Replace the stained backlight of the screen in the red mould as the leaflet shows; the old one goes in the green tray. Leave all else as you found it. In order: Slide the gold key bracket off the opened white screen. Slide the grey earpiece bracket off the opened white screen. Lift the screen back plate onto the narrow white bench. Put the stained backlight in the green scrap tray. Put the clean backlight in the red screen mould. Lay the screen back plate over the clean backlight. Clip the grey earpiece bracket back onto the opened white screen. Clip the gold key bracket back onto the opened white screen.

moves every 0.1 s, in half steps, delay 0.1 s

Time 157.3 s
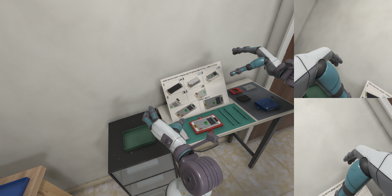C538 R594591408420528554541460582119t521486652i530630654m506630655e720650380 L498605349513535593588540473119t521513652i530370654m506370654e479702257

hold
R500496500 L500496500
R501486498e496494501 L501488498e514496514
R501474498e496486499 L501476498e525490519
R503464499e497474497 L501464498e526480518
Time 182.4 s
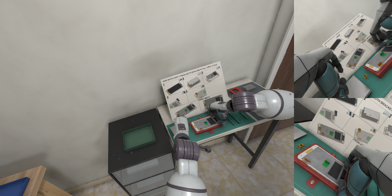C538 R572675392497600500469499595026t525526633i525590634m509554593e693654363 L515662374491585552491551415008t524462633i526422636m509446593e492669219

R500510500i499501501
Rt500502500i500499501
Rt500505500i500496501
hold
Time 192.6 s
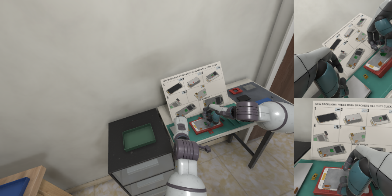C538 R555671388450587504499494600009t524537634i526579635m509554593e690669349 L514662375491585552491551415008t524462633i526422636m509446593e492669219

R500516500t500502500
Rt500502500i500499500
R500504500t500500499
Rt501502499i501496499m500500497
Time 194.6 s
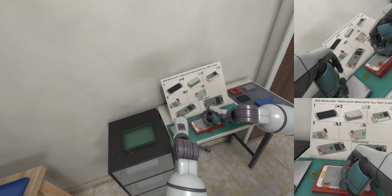C538 R555674388450586505499493600000t524548633i529564635m509554589e691670348 L514662375491585552491551415008t524462633i526422636m509446593e492669219

R500474500t501506497m500500496
R500474500m500500496e495490513
R500484500t501507497m500500496
R500494500
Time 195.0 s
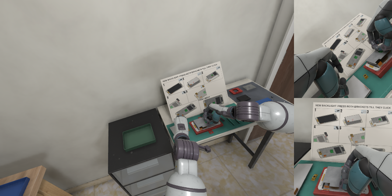C538 R555669388450586505499493600000t524548633i528564635m509554584e690669350 L514662375491585552491551415008t524462633i526422636m509446593e492669219

Rm500500496
hold
R502498501
R518498504m500502498
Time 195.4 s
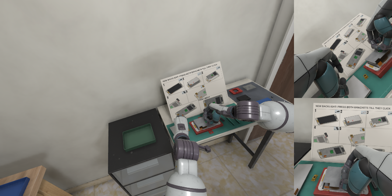C538 R555669388450586505499493600000t524548633i528564635m509554580e690669350 L514662375491585552491551415008t524462633i526422636m509446593e492669219

R539500510
R569500516499500502500
R593500520e605462491
R606500523499500502500e621448488
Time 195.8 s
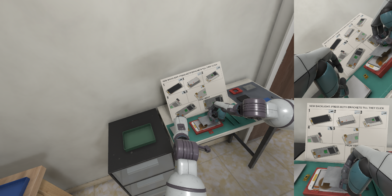C538 R565669391449586505499493600000t524548633i528564635m509556579e698667349 L514662375491585552491551415008t524462633i526422636m509446593e492669219

R610500526e624440480
R608500526e623432478
R606500523499498502500e621420475
R601508521e612418472
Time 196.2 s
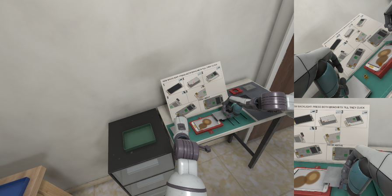C538 R588668396449586505498493600000t524548633i528564635m509556579e724654345 L514662375491585552491551415008t524462633i526422636m509446593e492669219

R584516519e590424473
R549530511e550458478
R518540504e517496483
R502538501e502514488
